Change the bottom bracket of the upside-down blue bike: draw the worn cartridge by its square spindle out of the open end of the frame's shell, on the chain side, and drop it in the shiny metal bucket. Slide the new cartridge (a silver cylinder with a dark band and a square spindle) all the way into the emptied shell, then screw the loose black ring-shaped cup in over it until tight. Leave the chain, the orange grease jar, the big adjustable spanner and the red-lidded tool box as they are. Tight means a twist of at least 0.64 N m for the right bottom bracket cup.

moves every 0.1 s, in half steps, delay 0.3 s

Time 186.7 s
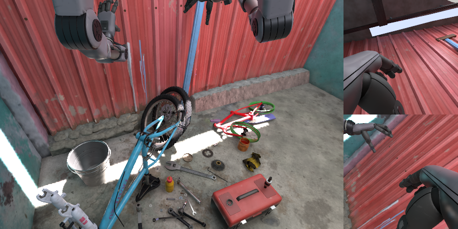C539 R531555503470589533412460528096t515488623i526605624m505606625r484606622l460602603e577540408 L437557499504502600501600498096t515512623i526395624m505394625r484394622l460398603e443540384

B496488513
B495480522
B494473530
B492466537
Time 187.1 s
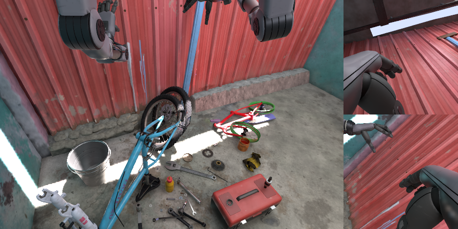C539 R531555503469589532412460526096t515488623i526605624m505606625r484606622l460602603e578540409 L436557498503502600501600498096t515512623i526395624m505394625r484394622l460398603e445540383

B491460544
B490455551
B489450556
B488445561
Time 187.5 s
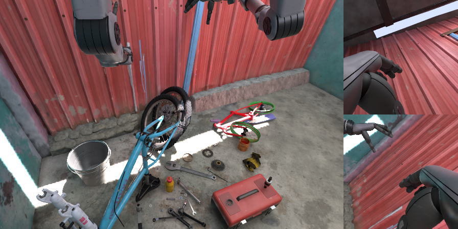C539 R533555502466589529410460516096t515488623i526605624m505606625r484606622l460602603e591540414 L440557486491502600501600498096t515512623i526395624m505394625r484394622l460398603e462540373

B487441565
B487437570
B487435573
B486432575
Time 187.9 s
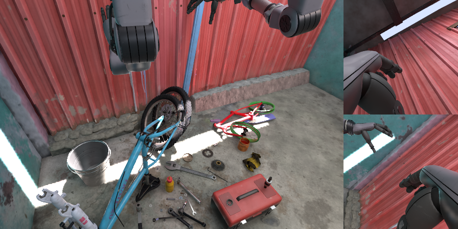C539 R536555501462589523408460501096t515488623i526605624m505606625r484606622l460602603e604540422 L446557470475502597502600499096t515512623i526395624m505394625r484394622l460398603e482540364

B486431576
B486430578
B486430578
B486431577
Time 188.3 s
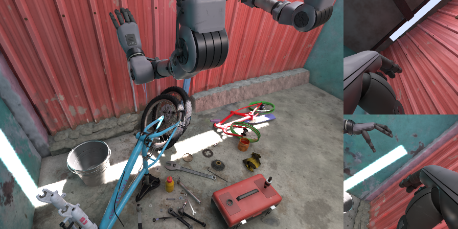C539 R540555501458589514410460481096t515488623i526605624m505606625r484606622l460602603e624540439 L460557451455502589502600499096t515512623i526395624m505394625r484394622l460398603e517540355

B486433574
B487436571
B487438569
B488443564
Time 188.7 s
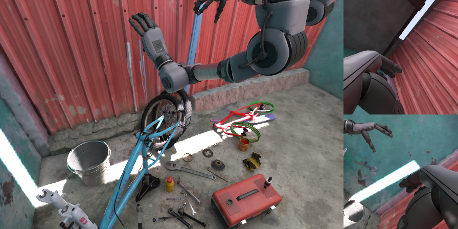C539 R545555502456590502418461458096t515488623i526605624m505606625r484606622l460602603e644540467 L481557432433502574502600500096t515512623i526395624m505394625r484394622l460398603e566540356

B489447559
B489452554
B490456549
B491463542
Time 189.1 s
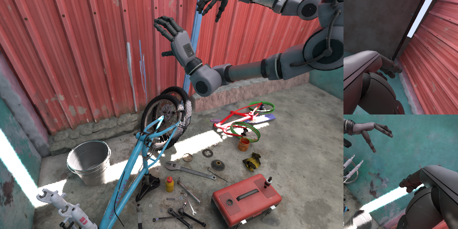C539 R548555504456590493428461442096t515488623i526605624m505606625r484606622l460602603e652540489 L499557423419502559502600500096t515512623i526395624m505394625r484394622l460398603e598540365

B492469535
B494475528
B496481521
B497488513
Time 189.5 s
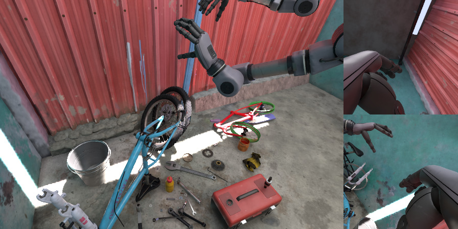C539 R550555505457589488437460433096t515488623i526605624m505606625r484606622l460602603e655540505 L512557418412502548502600501096t515512623i526395624m505394625r484394622l460398603e618540374

hold
hold
hold
hold
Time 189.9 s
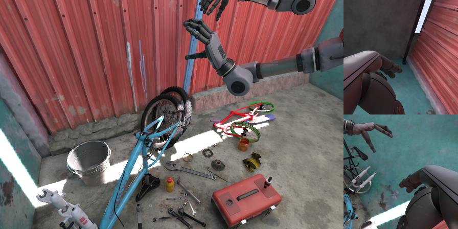C539 R551555506458589486440460431096t515488623i526605624m505606625r484606622l460602603e656540510 L517557418410502544502600501096t515512623i526395624m505394625r484394622l460398603e624540378

hold
R500502500 L500502500
R500506500 L500506500
R500512500e500514500 L500512500e500514500
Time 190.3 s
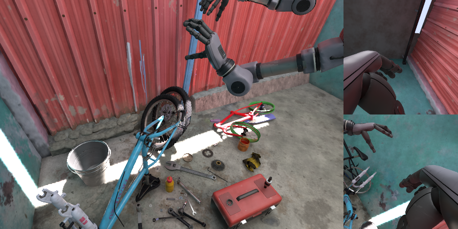C539 R551555506458589486440460431096t515488623i526605624m505606625r484606622l460602603e656540510 L516557417410502544502600501096t515512623i526395624m505394625r484394622l460398603e624540378

R500518500e499524502 L500520500e503524499
R500524500e499528502 L500526500e503528499
R500530500e500530500 L500530500e500530500
R500538500e500536500 L500536500e500536500
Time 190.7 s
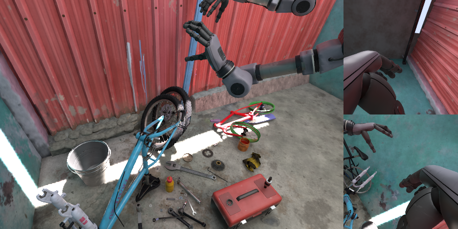C539 R551558506458589486440460431096t515488623i526605624m505606625r484606622l460602603e656542510 L516560417410502544502600501096t515512623i526395624m505394625r484394622l460398603e624543378

R500542500e501540498 L500542500e500540500
R500548500e501542498 L500548500e497542501
R500552500e502544497 L500552500e496544502
R500546500e501542498 L500546500e497544501
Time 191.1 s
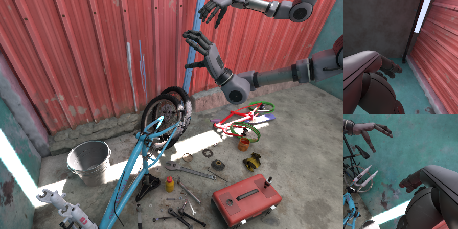C539 R551566506458589486440460431096t515488623i526605624m505606625r484606622l460602603e656550509 L516568417410502544502600501096t515512623i526395624m505394625r484394622l460398603e624550378

R500540500e500542500 L500540500e500542500
R500542500e500542500 L500542500e500542500
R500542500e500542500 L500544500e500542500
R500540500e500540500 L500540500e500540500
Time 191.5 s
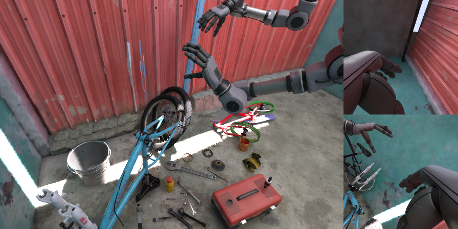C539 R551577506458589486440460431096t515488623i526605624m505606625r484606622l460602603e656559509 L516578417410501544502600501096t515512623i526395624m505394625r484394622l460398603e623560378

R500538500e500540500 L500538500e501540498
R500542500e500540500 L500540500e500540500
R500540500e500540500 L500540500e500540500
R500538500e500540500 L500538500e501540498
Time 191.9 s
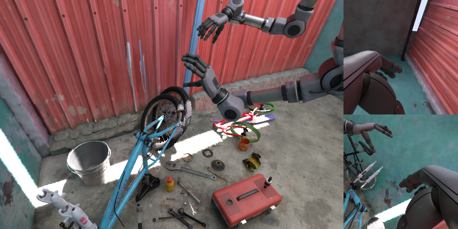C539 R551586506458589486440460431096t515488623i526605624m505606625r484606622l460602603e656568509 L516587417410501544502600501096t515512623i526395624m505394625r484394622l460398603e623569378

R500540500e500542500 L500542500e500540500
R500542500e500542500 L500542500e500542500
R500540500e500542500 L500540500e501542498
R500542500e500542500 L500542500e500542500
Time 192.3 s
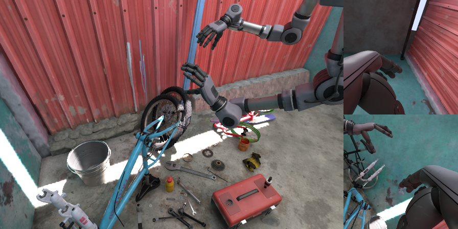C539 R551595506458589486440460431096t515488623i526605624m505606625r484606622l460602603e656577509 L516596417410502544502600501096t515512623i526395624m505394625r484394622l460398603e623578378

R500542500e500542500 L500542500e500542500
R500538500e500540500 L500538500e501540498
R500538500e500540500 L500540500e501540498
R500542500e500540500 L500542500e500540500
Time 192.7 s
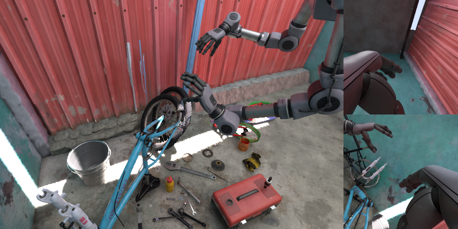C539 R551604506458589486440460431096t515488623i526605624m505606625r484606622l460602603e656587509 L516605417410501544502600501096t515512623i526395624m505394625r484394622l460398603e623587378

R500542500e500540500 L500542500e500540500
R500540500e500542500 L500540500e500542500
R500540500e500540500 L500540500e500540500
R500542500e500540500 L500540500e500540500
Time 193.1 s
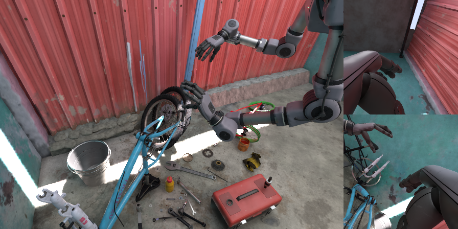C539 R551613506458589486440460431096t515488623i526605624m505606625r484606622l460602603e656596509 L516614417410502544502600501096t515512623i526395624m505394625r484394622l460398603e623596378

R500538500e500540500 L500538500e501540498
R500540500e500542500 L500540500e500542500
R500542500e500542500 L500542500e500542500
R500544500e500542500 L500544500e500542500
